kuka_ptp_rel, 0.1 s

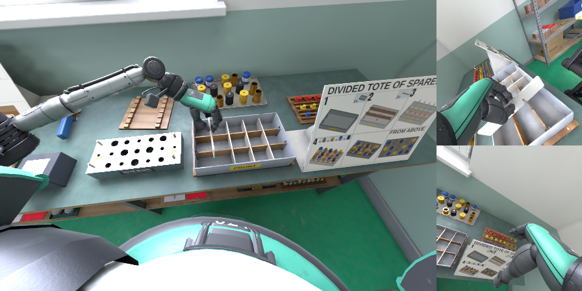R joints 10 124 32 102 117 -79 28, 418 -311 526, 0 0 -100, 100 0 0, 96, tips 15 -12 123, 21 106 124, 4 106 125, -13 107 122, -28 104 102. L joints 61 56 -64 109 108 -61 -43, 406 88 137, -14 -17 -98, -11 98 -15, 0, tips 17 -43 121, 21 -58 124, 3 -55 122, -10 -40 66, -21 -39 60. Torso joints 281. Base. Head 8 53. Camera 110 10 520, 52 9 -85, 14 -99 -1

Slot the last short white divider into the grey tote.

; hold
